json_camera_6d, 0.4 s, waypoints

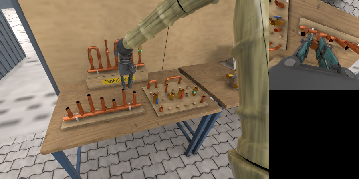R -48 -30 761, 0 80 60, -96 18 -23, 23. Base. Head -14 37. Camera 650, 0 -80 -60
{"arm": {"position": [-0.048, -0.030, 0.761], "rotation": [0.293, 0.575, -0.764, -0.956, 0.179, -0.231], "gripper": 0.023}, "base": [0.000, 0.000, 0.000], "head": [-0.243, 0.644]}

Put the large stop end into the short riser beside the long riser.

{"arm": {"position": [-0.123, -0.004, 0.766], "rotation": [0.273, 0.579, -0.769, -0.962, 0.166, -0.216], "gripper": 0.000}, "base": [0.000, 0.000, 0.000], "head": [-0.242, 0.645]}
